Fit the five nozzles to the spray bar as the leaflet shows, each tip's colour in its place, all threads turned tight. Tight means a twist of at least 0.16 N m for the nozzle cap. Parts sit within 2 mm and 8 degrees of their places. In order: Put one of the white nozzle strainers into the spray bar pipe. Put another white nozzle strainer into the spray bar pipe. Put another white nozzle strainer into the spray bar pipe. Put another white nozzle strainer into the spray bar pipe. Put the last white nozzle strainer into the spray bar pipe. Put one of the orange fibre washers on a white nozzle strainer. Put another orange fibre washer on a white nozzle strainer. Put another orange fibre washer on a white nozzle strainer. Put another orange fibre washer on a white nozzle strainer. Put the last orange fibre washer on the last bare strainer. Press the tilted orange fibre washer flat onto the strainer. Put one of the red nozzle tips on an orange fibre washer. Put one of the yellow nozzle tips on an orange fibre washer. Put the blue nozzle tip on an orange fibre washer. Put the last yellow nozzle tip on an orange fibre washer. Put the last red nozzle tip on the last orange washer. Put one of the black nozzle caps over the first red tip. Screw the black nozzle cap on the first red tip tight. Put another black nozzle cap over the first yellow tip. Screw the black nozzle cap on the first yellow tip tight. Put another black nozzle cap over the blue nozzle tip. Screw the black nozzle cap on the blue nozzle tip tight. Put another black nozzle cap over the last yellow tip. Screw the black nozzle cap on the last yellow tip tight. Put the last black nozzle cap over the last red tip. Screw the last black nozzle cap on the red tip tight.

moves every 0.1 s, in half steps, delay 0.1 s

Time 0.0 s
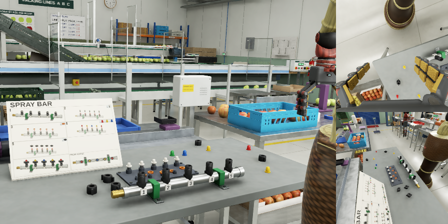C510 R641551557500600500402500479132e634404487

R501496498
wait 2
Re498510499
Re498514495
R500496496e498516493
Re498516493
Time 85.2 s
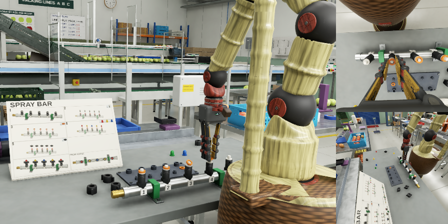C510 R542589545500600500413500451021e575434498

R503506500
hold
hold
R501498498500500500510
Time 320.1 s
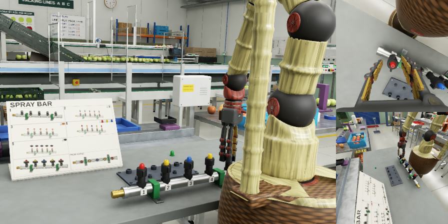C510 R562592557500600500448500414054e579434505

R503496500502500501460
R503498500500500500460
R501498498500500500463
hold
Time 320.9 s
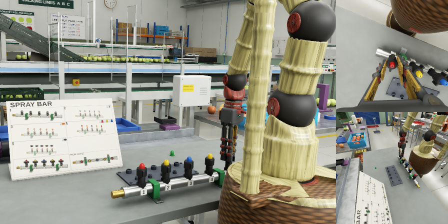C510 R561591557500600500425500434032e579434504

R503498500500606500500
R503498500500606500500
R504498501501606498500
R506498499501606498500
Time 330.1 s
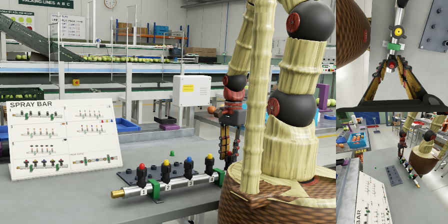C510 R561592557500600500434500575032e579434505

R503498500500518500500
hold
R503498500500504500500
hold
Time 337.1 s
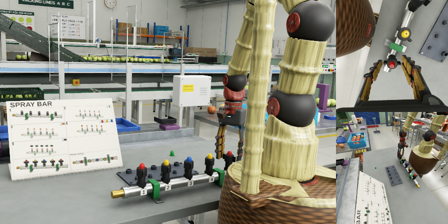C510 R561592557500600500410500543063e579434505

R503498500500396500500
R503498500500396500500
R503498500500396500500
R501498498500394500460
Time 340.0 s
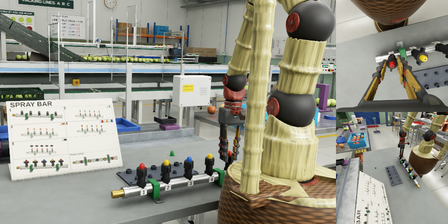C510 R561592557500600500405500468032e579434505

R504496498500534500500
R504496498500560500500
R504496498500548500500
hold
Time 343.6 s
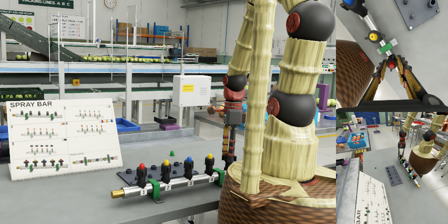C510 R561592557500600499499501600032e579434505

R501496498500534500500
R501496498501564498500
R501496498501550498500
hold
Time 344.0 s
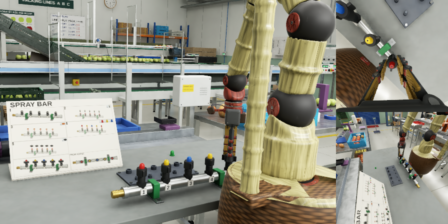C510 R561592557500600500526500596032e579434505

R501496498502502501500
hold
hold
R501496498500536500500
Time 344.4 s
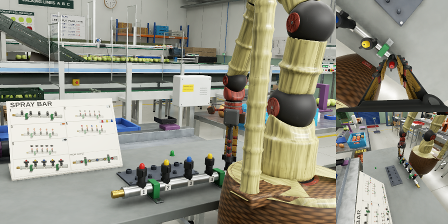C510 R561592557500600500529500596032e579434505

R501496498500564500500
R501496498500550500500
hold
hold
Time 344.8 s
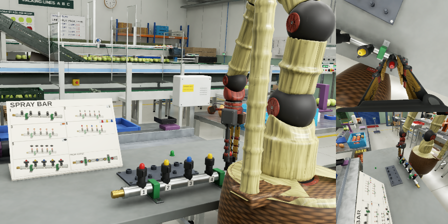C510 R561592557500600500558500582032e579434505

hold
R501496498500534500500
R501496498500564500500
R501496498500550500500
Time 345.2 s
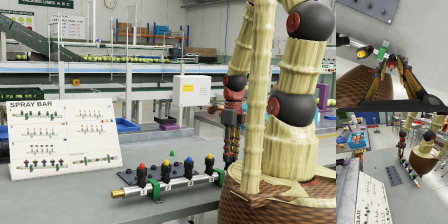C510 R561592557500600499570500571032e579434505

hold
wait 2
R501496498500502500531
hold
hold
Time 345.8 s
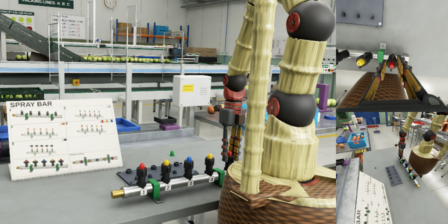C510 R561592557500600499580500560032e579434505

hold
Re506512479
hold
hold
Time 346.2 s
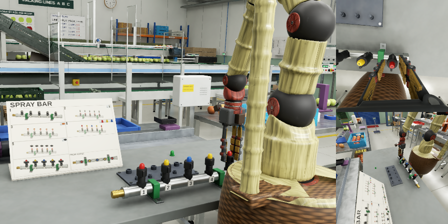C510 R561592556500600499580500560053e579435504

hold
hold
hold
R501496498500476500500
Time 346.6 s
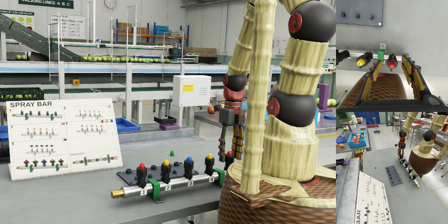C510 R561592557500600499580500560063e579435504

R501496498500436500500
R502498501502406501500
R502498501502396501500
R503498500500394500500
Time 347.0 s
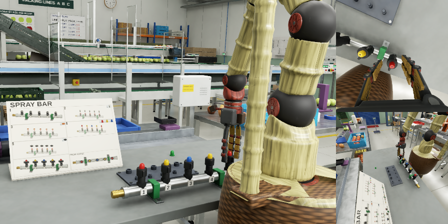C510 R561592557500600500542500591063e579435504

R501496498500394500500
R501496498500396500500
R504498498500396500500
R504498498500396500500
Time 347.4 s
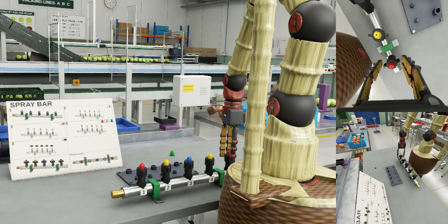C510 R561592557500600500466500594063e579435504

R503498500500396500500
R502496501500394500500
R503498500500394500500
R501498498500396500500
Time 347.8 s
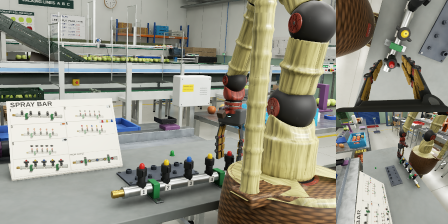C510 R561592557500600500410500543063e579435504

R501498498500396500500
R503496500500396500500
R503498500500396500500
R503498500500394500460
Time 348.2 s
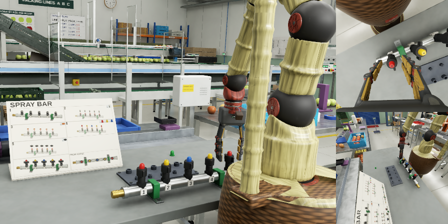C510 R561592557500600500405500468063e579435504

R501498498500394500460
R501496498500418500460
R501498498500460500500
R503498500500490500460
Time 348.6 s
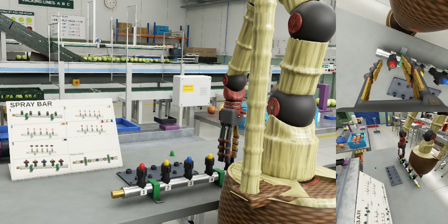C510 R561592557500600500444500417057e579435504

R503498500500500500460
R501496498500502500460
R501496498500502500463
hold
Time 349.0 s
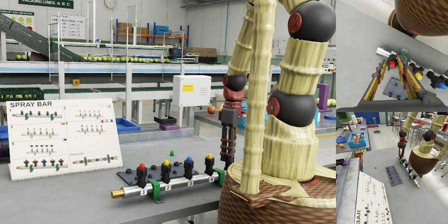C510 R561592557500600500445500416032e579435504

hold
hold
R502496501500526500500
R502496501500552500500
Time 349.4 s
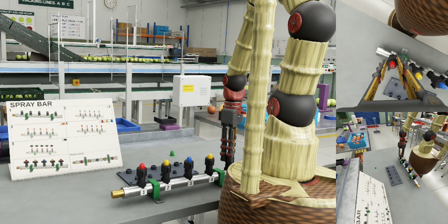C510 R561592557500600500444500417032e579435504

R502496501500552500500
R502496501502536501500
R502496501502520501500
hold
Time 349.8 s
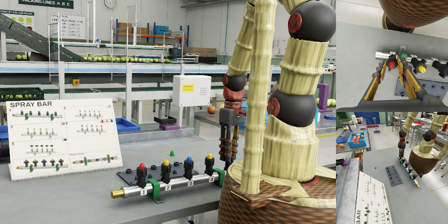C510 R562592557500600500422500438032e579435504

hold
R500496503502538501500
R500496503502566501500
R502496501500552500500
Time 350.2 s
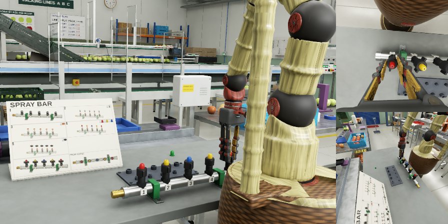C510 R561592557500600500412500453032e579435504

R503496500500522500500
hold
hold
R502496501500536500500
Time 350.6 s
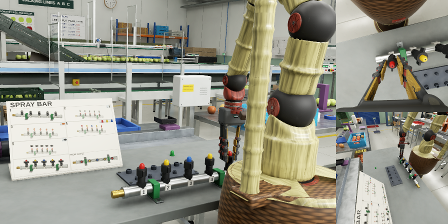C510 R561592557500600500406500467032e579435504

R502496501500566500500
R502498501502552501500
hold
hold
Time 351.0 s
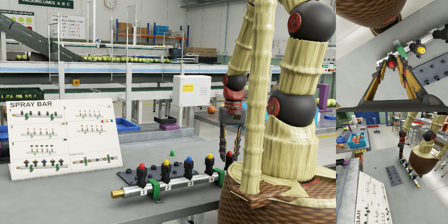C510 R561592557500600499400500498032e579435505

hold
R503498500501536498500
R503498500501566498500
R501498498500552500500
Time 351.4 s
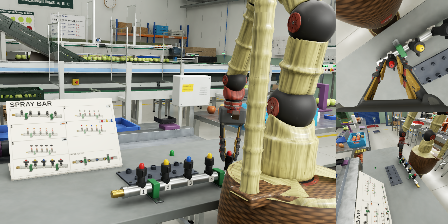C510 R561592557501600500401501514032e579435504

Re504506488
hold
hold
R501496498502504501510
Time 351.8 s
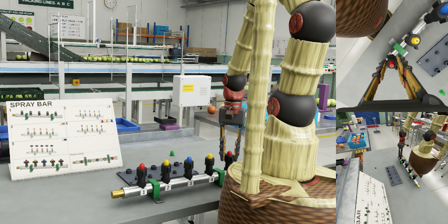C510 R561592557500600499404500528033e579435504

hold
hold
hold
hold
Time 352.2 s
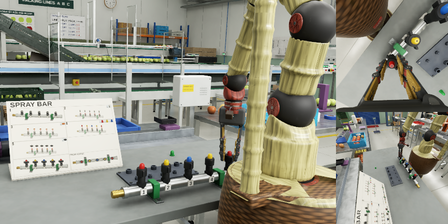C510 R561592557500600500404500528036e579435503

R504498498500502500500
hold
R501498498
hold
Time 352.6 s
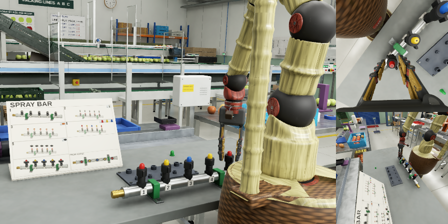C510 R562592557500600500404500529043e579435503

hold
hold
R503486500500500500527
R503470500
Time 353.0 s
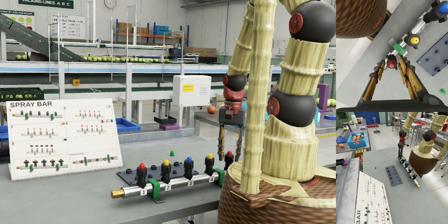C510 R561591557500600500404500529043e579435503

R501446498
R497426495
R488410493
R479406488
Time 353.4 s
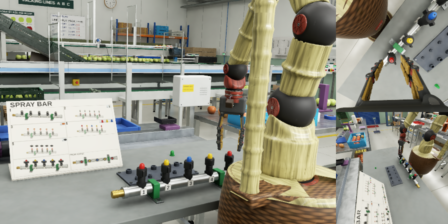C510 R560577556500600500404500530065e583430490

R473412486
R473424483
R477444487
R486464491
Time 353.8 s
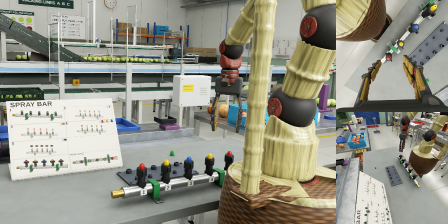C510 R555561553500600501404500530070e588428478

R495482496
hold
hold
hold
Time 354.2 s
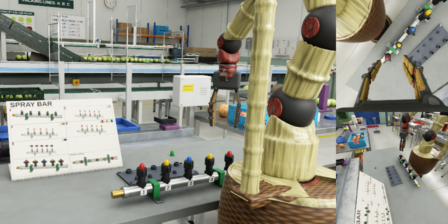C510 R554559552500600500404500529070e588428477

hold
hold
R503498500
hold
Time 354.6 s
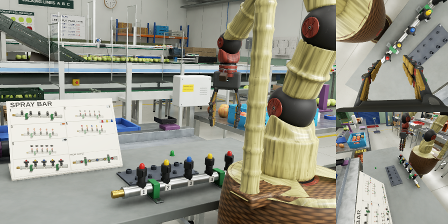C510 R554559552500600500404500529070e588428477

hold
hold
hold
hold
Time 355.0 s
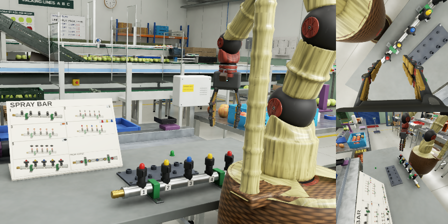C510 R554559552500600500404500529070e588428477

done
